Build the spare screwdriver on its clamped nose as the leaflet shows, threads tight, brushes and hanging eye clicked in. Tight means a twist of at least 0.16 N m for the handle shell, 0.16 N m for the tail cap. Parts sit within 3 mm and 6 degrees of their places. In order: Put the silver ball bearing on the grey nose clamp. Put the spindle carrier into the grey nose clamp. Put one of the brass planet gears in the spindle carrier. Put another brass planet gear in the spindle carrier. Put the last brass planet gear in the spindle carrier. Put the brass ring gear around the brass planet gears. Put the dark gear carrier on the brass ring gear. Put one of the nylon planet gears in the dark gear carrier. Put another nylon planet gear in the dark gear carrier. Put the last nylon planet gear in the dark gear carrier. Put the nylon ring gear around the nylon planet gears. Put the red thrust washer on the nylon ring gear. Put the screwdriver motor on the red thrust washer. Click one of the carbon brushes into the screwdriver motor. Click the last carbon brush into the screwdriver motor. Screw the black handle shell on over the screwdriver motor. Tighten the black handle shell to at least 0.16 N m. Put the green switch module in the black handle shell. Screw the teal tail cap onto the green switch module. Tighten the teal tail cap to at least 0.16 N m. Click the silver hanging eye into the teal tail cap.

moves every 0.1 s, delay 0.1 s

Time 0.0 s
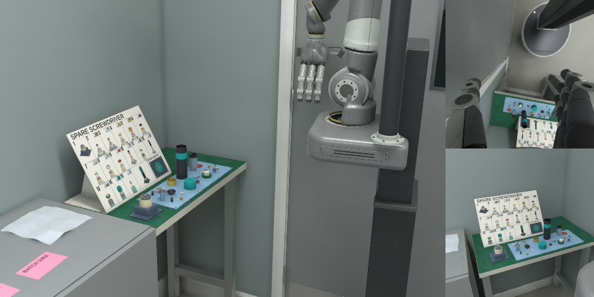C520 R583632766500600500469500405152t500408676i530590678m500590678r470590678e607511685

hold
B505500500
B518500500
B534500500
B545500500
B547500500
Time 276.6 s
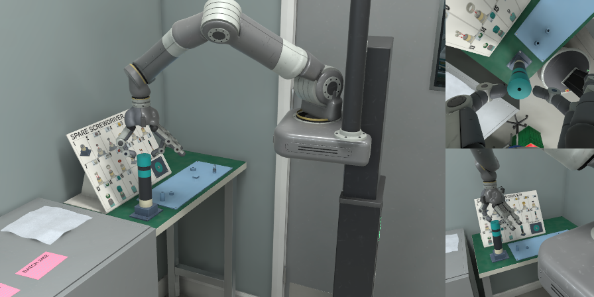C520 R436674710500600501598499519048t500463658i530623658m500535660r470624657e500555653

R500499501500444500500i500501499
R500500500500445500500r500502498e505485523
R500500500499445500500r500502498
R501500500499444500500
R500499501500444500500
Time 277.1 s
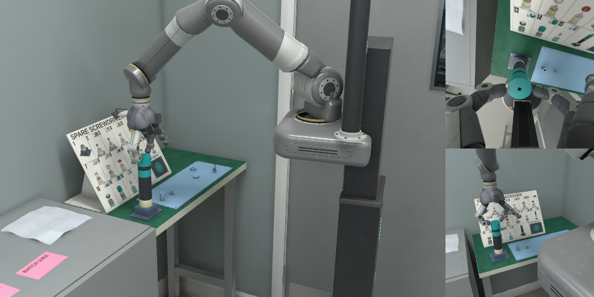C520 R436674710500600501529499596048t500463658i530624657m500534660r470623659e503546667

R500500500500444500500
R500500499499445500500r500503497e503492521
R500500500499445500500
R501500501500445500500
R500499501500444500500
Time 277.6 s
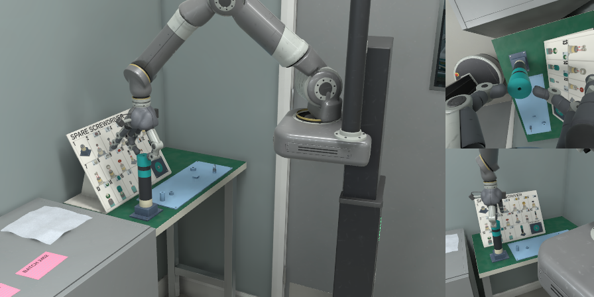C520 R436674710500600500422500563048t500464658i530624657m500534660r470623659e505540680

R500500500500444500500
R500500500500445500500
R500500500500445500500
R500500500500445500500
R500500500500445500500
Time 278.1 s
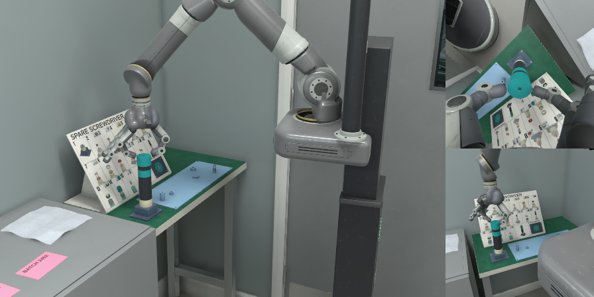C520 R436674710500600500408500461048t500464658i530625657m500534660r470622659e507538692

R501500500500444500500e502500517
R501499500500444499500
R500500500500445499500
R499500500499445500500
R500500500499444500500
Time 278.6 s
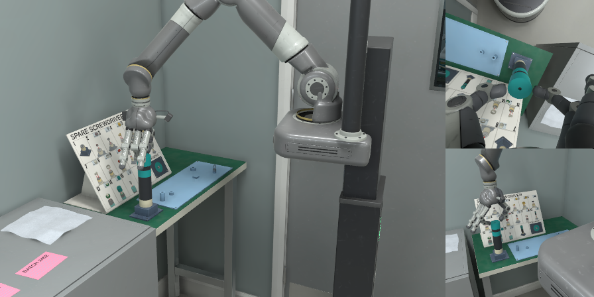C520 R436674710501600500491500400048t500464658i530625657m500534660r470622659e508538702

R501500500500444500500
R500500500500445500500
R500500500500447500500t500503500m500496500r500502498
R500500501500456500500t500504500m500495500
R500500500500468500500e501501507
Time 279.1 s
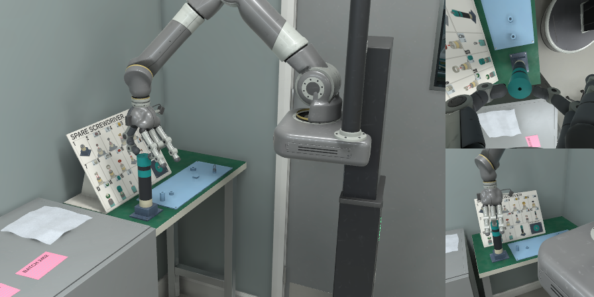C520 R436673710501600500576500435047t500464658i530625657m500534660r470622659e510539713

R500500499500483500500t500505500m500495500
Rt500506500m500500499
Rt500501500m500499500
Rt500503498i500498502m500494497r500502498
R501501500500500500500i500495504m500493498r500500499
Ri500494505r500499500
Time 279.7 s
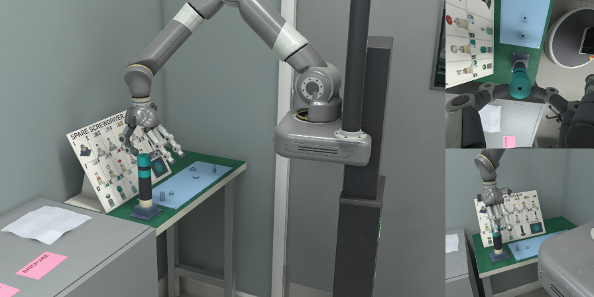C520 R436673710500600501592500461039t500468658i530624657m500530660r470621660e510539715

R500500500500502500500i500494505m500495499
R500500500500513500500r500502498
R500500500500526500500i500497502
R500501500500540500500
R500501500500551500500
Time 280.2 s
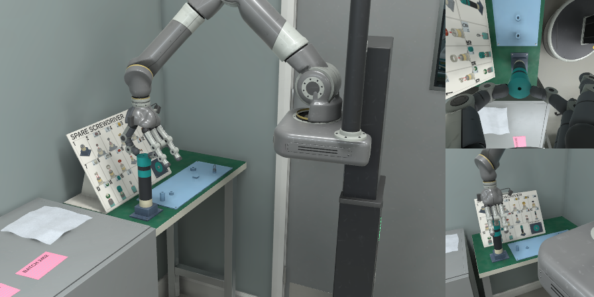C520 R436673710501600501586500449038t500468658i530617663m500529660r470615665e510539713

R500501500500555500500
R500501501500556500500
R500501501500556500500
R500501500500556500500e497499478
R500501500500556500500
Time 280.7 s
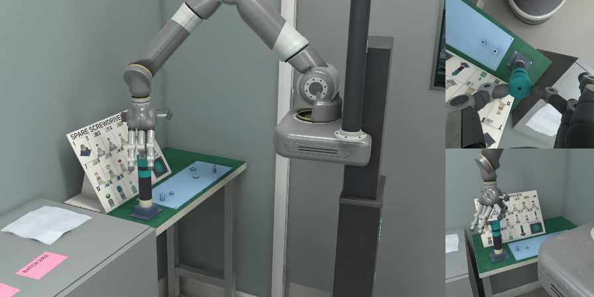C520 R436673710501600499494499400038t500468658i530616664m500529660r470615665e509538705

R500501500501556500500
R500501501501556500500
R500501501500556500500
R500501501500556500500
R500501501500555500500
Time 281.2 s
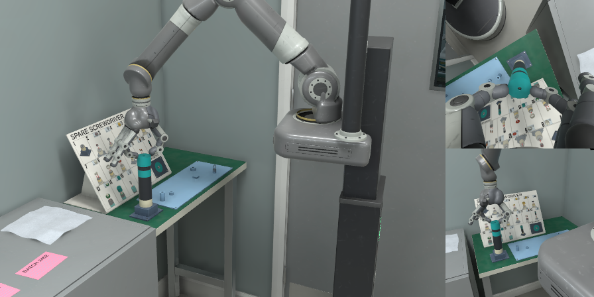C520 R436673710500600500414500449038t500468658i530616664m500529660r470615665e507538694

R500501500500555499500
R500501500500556499500
R500501500500556500500e496505475
R501501500500556500500
R501501500500556500500
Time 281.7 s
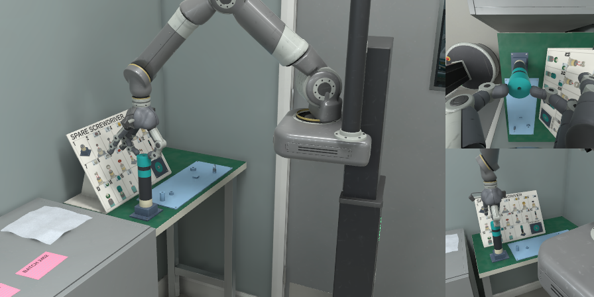C520 R436674710499600499420500561038t500468658i530616664m500529659r470615665e505540682

R500501500500556500500
R500501500500555500500
R500501500500555499500t500504498i500499501
R500501500500556499500i500498502m500495499r500504497
R500501500500556500500t500505498i500497502m500494499
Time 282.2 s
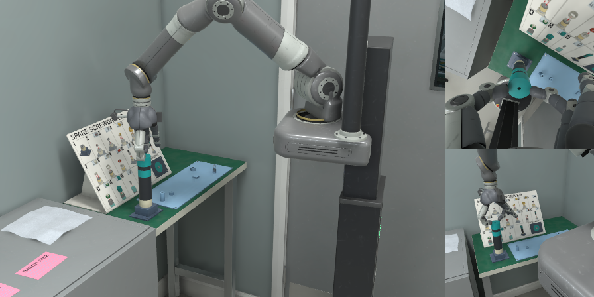C520 R436674710499600500516500599038t500468658i530616664m500529660r470615665e503544669

R501501500500556500500t500506498i500497502m500493498r500503498e495518472
R500501500500556500500i500497502
R500501500501555500500t500507498i500498502m500492498r500499501
R500501500500555500500t500507497i500497502m500491497
R500502500500556500500t500508497i500497502m500489497r500498501
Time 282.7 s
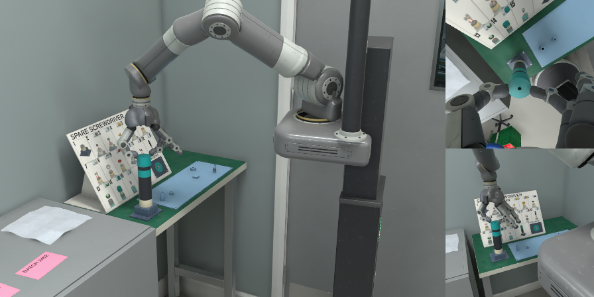C520 R436673710500600500590500543038t500468658i530612666m500529660r470617663e501554654

R500502500500554500500i500496502m500488496r500498502
R500502500500544500500
R500502500500532500500t500509496i500497502m500487495r500500499
R500502500500517500500i500497502m500486495r500499500
R500502500500505500500t500510496i500496502m500485495r500496503
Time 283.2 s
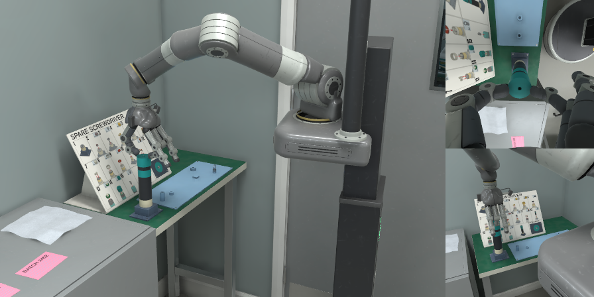C520 R436673710500600501587500451037t500468658i530607669m500529660r470614666e499565645

Rt500510495i500496502m500484494r500492505
hold
Rt500508496i500498501m500487495r500498501
Rt500503499i500501500m500495499r500504498
Rt500499500m500501500r500506497
Rt500498500m500502500
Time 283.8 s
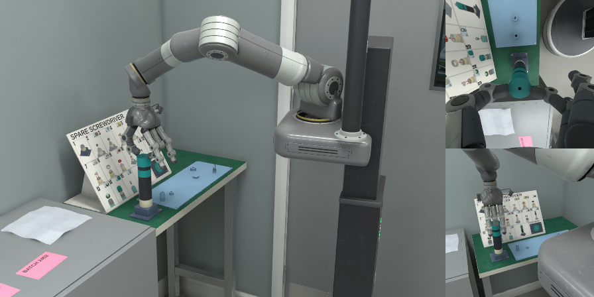C520 R436673710500600501582500443038t500468658i530603672m500529660r470608670e499565644

Rt500496500m500504500r500501499
Rt500495500m500505501
Rr500502498
Ri500507496m500502500r500505496
R501500501500498500500i500513491r500514489
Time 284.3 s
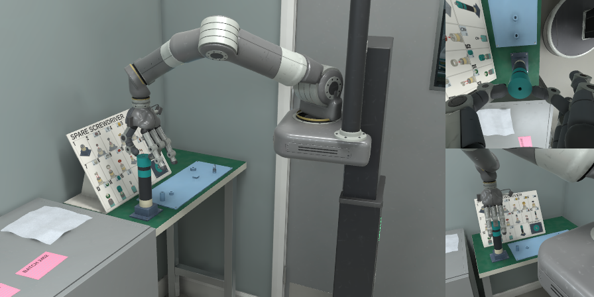C520 R436674710500600501582500443045t500465658i530604672m500533660r470608670e499566644

R500500500500488500500i500515489
R500499500500475500500i500512491r500510492
R500499501500460500500i500508493r500505496
R501500501500449500500i500505496
R500500500500445500500r500505496
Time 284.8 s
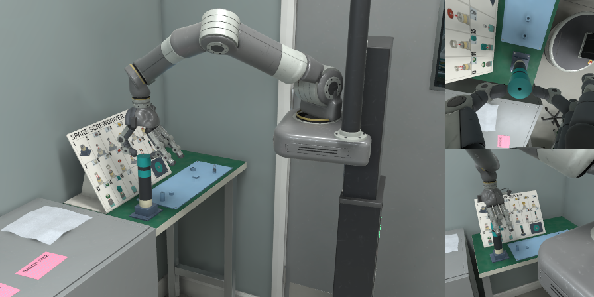C520 R436674710500600501597500477048t500463658i530621660m500534660r470615665e500560648

R500499500500444500500r500505496
R500499500500444500500r500505496
R500500500500444500500r500505496
R500500500500444500500r500505496
R500500500500444500500
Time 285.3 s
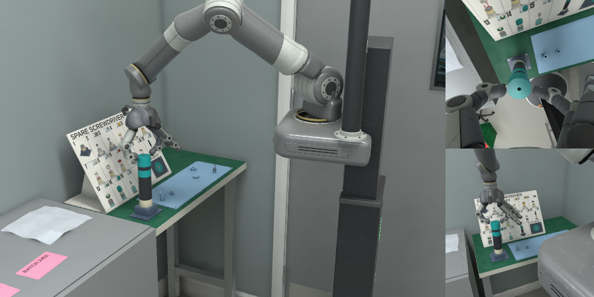C520 R436674710500600501574500567048t500463658i530624657m500534660r470621661e502549662

R500499500500445500500i500501500e503489522
R500499500500445500500
R500500500500445500500
R501500501500444499500
R500500501500444500500
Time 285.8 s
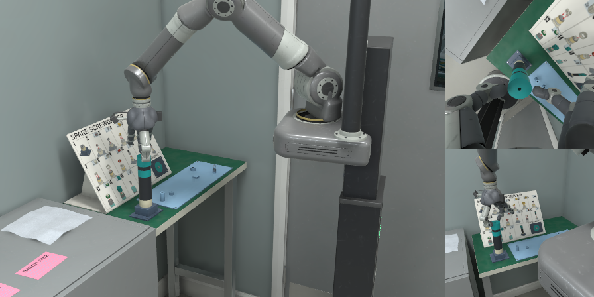C520 R436674710499600500476499597048t500463658i530625657m500534660r470625657e504542675

R500500500499445500500
R500499500500445500500
R500500500500445500500
R500500500500445500500
R500500500500444500500e502498518
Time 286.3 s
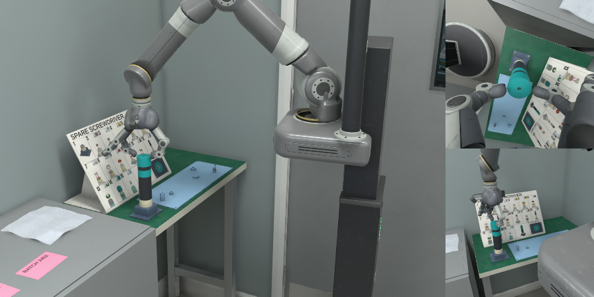C520 R436674710499600500401500514048t500463658i530624658m500534660r470625657e506538688

R501500500500444499500
R500500500500445499500
R500500500499445500500
R500500500499444500500
R500500500500444500500
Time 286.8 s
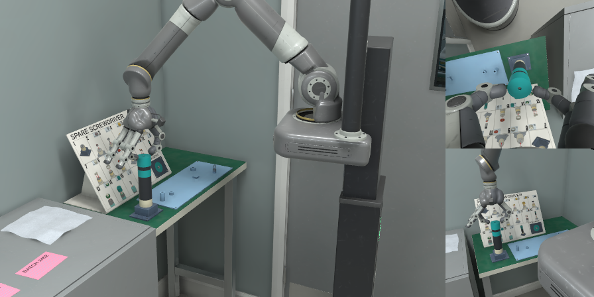C520 R436674710500600500441500419048t500463658i530624658m500534660r470625657e507538699

R500500500500445500500
R500500500500445500500
R500500500500444500500e503502515
R501500500500444500500
R500500500500447500500t500504500m500496500
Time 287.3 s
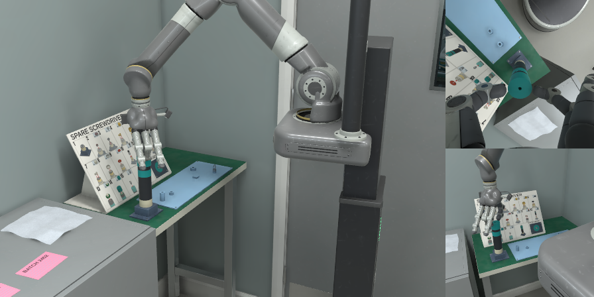C520 R436674710501600500543500410048t500463658i530624658m500534660r470625657e509539709

R500500501500456500500m500495500
R500500500499468500500t500504500m500495500
R500500499499483500500t500506500m500499500
R500500500500495500500t500503500m500501500
Rt500503499i500499500m500494498r500498502
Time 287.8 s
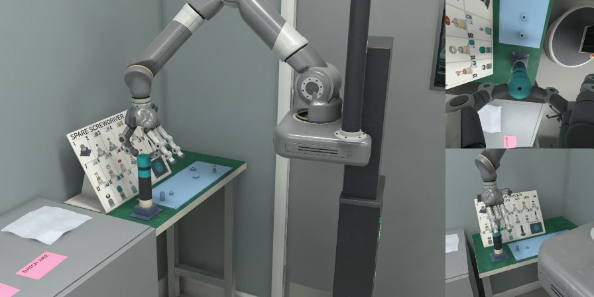C520 R436674710500600500592500461040t500467658i530624658m500531660r470625657e510540716

Ri500498502r500496503
Ri500498502r500496504
Rr500496503
R500501500500502500500i500499500r500495504
R500501500500513500500m500496499r500496503
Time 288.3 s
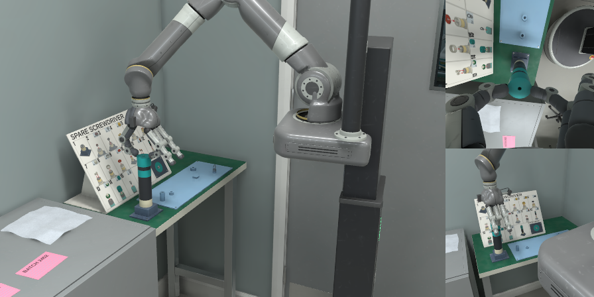C520 R436674710500600500592500461039t500467658i530621661m500530660r470620661e510540716

R500501500500526500500
R500501500500540500500i500497502
R500501500500550500500
R500501500500556500500e496497479
R500501500500558500500
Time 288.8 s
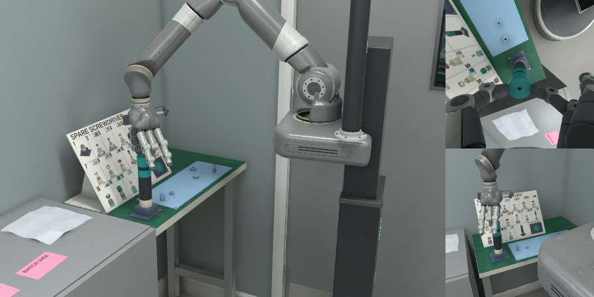C520 R436674710501600500557500418039t500468658i530617663m500530660r470617663e509539711

R500501500500558500500
R500501500500558500500
R500501500500558500500
R500501500500558500500
R500501500500558500500
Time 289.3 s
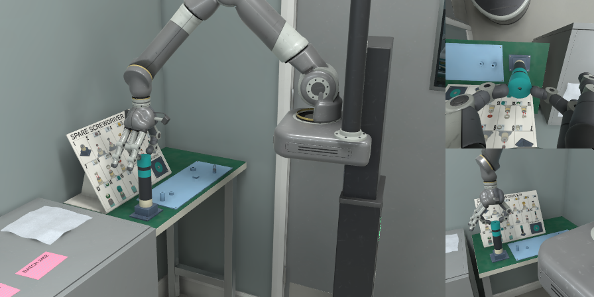C520 R436674710500600499443499418039t500468658i530616663m500530660r470617663e508538700

R500501501500558499500
R500501500500558499500
R500501500500558500500e496503475
R500501501501558500500
R500501500501558500500
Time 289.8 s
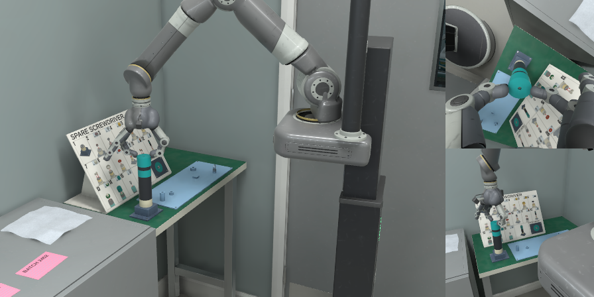C520 R436674710500600499401500514039t500468658i530616664m500530660r470617663e506538689

R500501500500558500500
R500501501500558500500
R500501500500558500500
R500501500500558500500
R500501500500558500500
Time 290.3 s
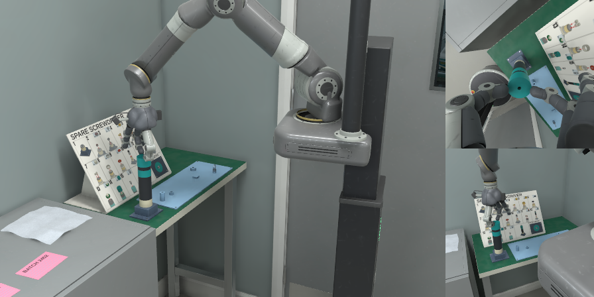C520 R436674710499600500469500595039t500467658i530616664m500529659r470617663e504541676

R500501500500557500500t500504498m500496499e495514471
R500501500501557500500t500505498i500499501m500495499r500499501
R500501500501557500500i500498502m500494499r500498502
R500501501500557500500t500506498i500497502m500493498r500497502
R500501501500557500500
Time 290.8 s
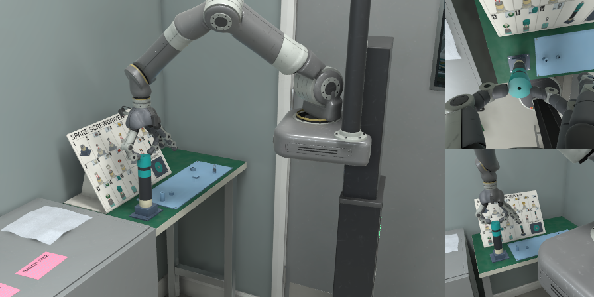C520 R436674710500600501571500571039t500467658i530615665m500529660r470616664e502549661

R500501501500553500500t500507497i500497502m500492497
R500501501500547500500i500498502m500491497r500497502
R500501501500539500500t500508497i500497502m500490497r500496502
R500501500500532500500
R500501500500526500500t500509496i500497502m500488496r500497502
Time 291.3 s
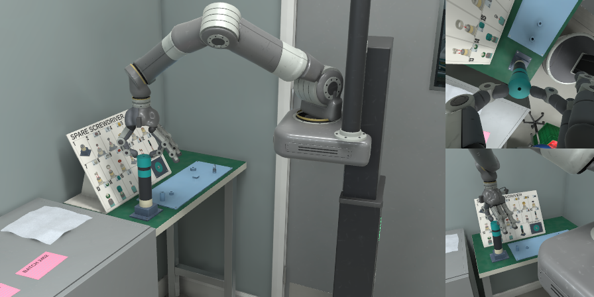C520 R436674710500600500599500489038t500468658i530611668m500529659r470610668e500558650

R500501500500521500500i500497502r500498502
R500502499500516500500t500510496i500497502m500487495r500497502
R500502499500512500500i500497502m500485495r500497502
R499502498500508500500i500497502m500484494r500497502
R499502498t500511495i500497502r500497502
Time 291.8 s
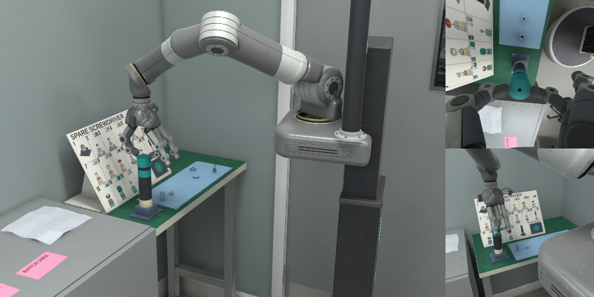C520 R437674711500600501591500458039t500468658i530607670m500530660r470606670e499563646

Ri500497502m500483493r500497502
hold
Rt500513494i500497501m500481492r500497501
hold
Ri500497501m500480492r500496502
Rt500514494i500497502m500479491
Rt500514493i500497502m500478490r500497502
Rt500515493i500496502r500497501
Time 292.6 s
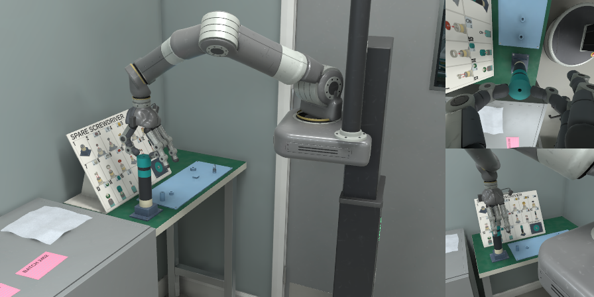C520 R437674711500600501590500457039t500468658i530600674m500530660r470600674e499563646

Rm500477490r500497501
Rt500512495m500481493
Rt500505498i500501500m500492498r500501500
Rt500499500i500502499m500501500r500502499
Rt500498500m500502500
Rt500496500m500504500
Rt500495500m500504500
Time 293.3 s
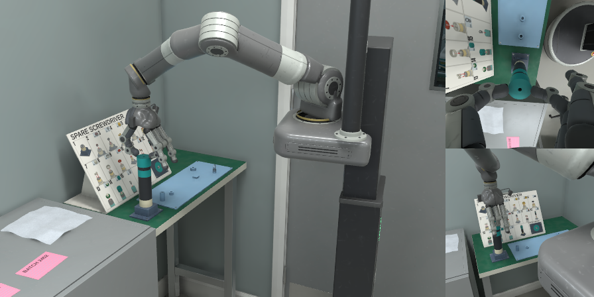C520 R436674710500600501590500457041t500467658i530598675m500531660r470598675e499563646

Rm500503501
Ri500509495m500501500r500509496
Rt500499500i500517490r500517490
Ri500519488r500519488
Ri500515490r500515489
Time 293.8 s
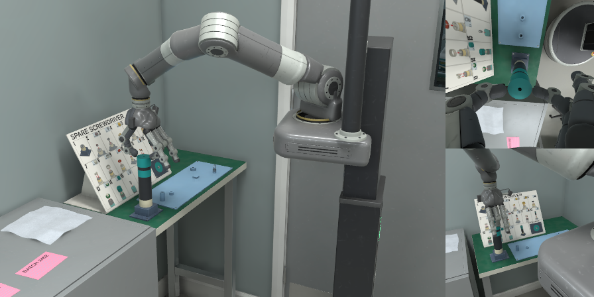C520 R436674710500600501590500456048t500463658i530610668m500534660r470610668e499564646

Ri500510492r500510492
Ri500506495r500506495
R500500500500498500500i500504497r500504497
R500500500500488500500
R500499500500476500500i500501499r500501499
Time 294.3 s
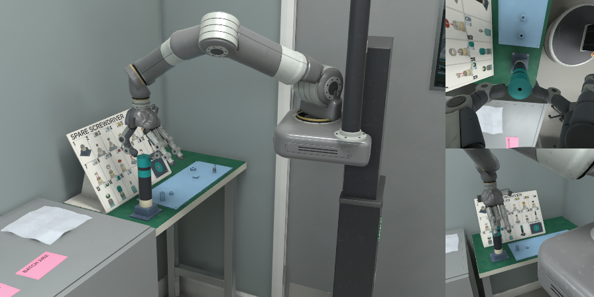C520 R436674710500600501592500460048t500463658i530624657m500534660r470624657e499563646

R501499501500462500500
R501500500500450500500i500502498
R500500500500445500500
R500499500500444500500
R500499500500445500500i500503497
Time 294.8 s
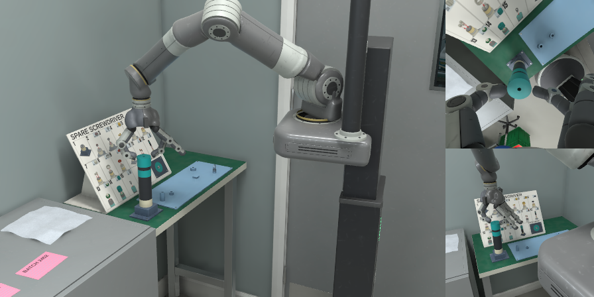C520 R436674710500600501590500543048t500463658i530622659m500534660r470625657e501554655

R500500500500446500500t500503500i500502498m500497500
R500500501500454500500t500505500m500495500
R500499501500466500500m500495500
R500499500500482500500m500495500e500498505
Rt500501500m500495500
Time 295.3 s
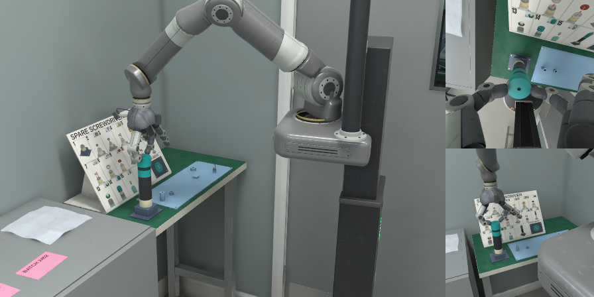C520 R436674710499600501529500596040t500467658i530622660m500530660r470625657e503545667

Rm500499500
Rt500504499i500502498m500495498r500498502
R500501500500500500500i500500499r500495504
Ri500499500r500494505
R500501500500501500500
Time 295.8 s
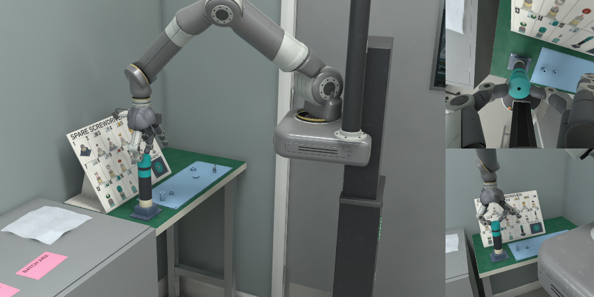C520 R436674710499600501527500596038t500467658i530619662m500528660r470621660e503546667

R500501500500508500500r500497503
R500501500500515500500
R501501500500512500500t500504498i500505496m500494498
Rt500505498i500504496m500493498r500501499
R500501500499502500500
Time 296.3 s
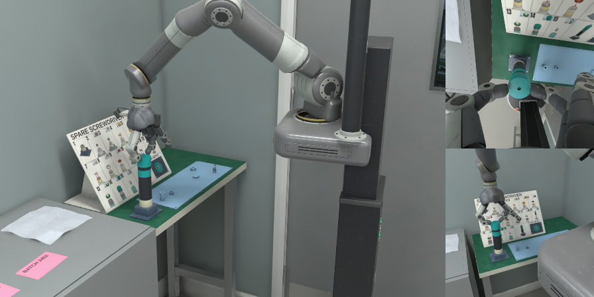C520 R436674710499600501541500591039t500467658i530616665m500529660r470618663e503546665

Rt500506498i500502498m500491497r500501499
hold
Rt500507497i500504497m500490496r500501499
hold
Rt500508497i500503497m500488496r500501499
hold
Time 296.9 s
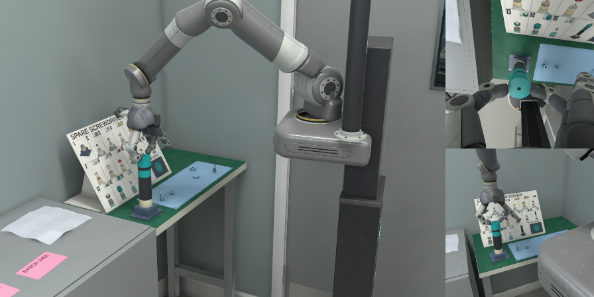C520 R436674710499600500541500591039t500467658i530616665m500529660r470615665e502546665

Rt500509496m500487495
Rt500510496i500502498m500486495r500502498
Rt500508497i500504497m500488496r500502498
Rt500503499i500502498m500495499r500502499
Rt500499500i500502499m500501500r500502498
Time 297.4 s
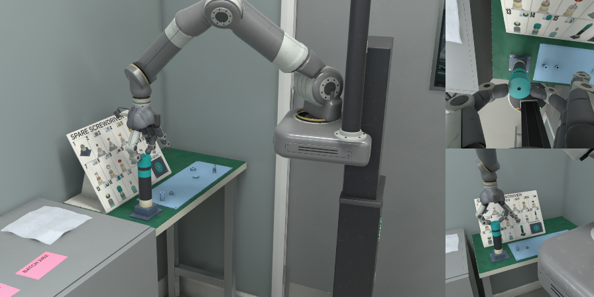C520 R436674710499600500541500591039t500467658i530611668m500529660r470611668e502546665

Rt500498500m500502500
Rt500496500m500504500
Rt500495500m500504500r500498502
Rt500497500m500503500
Ri500507494m500502500r500505496
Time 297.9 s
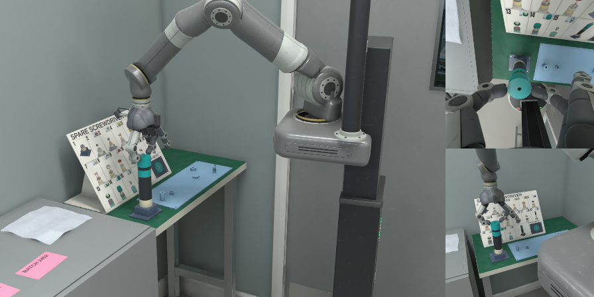C520 R436674710499600500542500591045t500464658i530611668m500532660r470613667e502547665

Ri500507495r500509493
Ri500505496r500510492
Ri500512490r500509493
Rt500501500i500510492r500505495
Rr500504496
